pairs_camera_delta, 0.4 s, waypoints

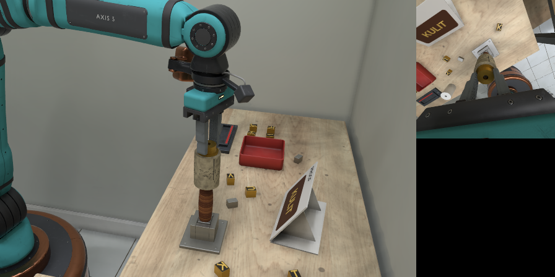R 0 11 797, -3 89 46, -54 37 -76, 33. Camera 614, 3 -89 -46

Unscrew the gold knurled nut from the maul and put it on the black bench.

position x=+0 y=-2 z=-1 rotation rx=-1.0 ry=+28.8 rz=+15.1 grip=+15
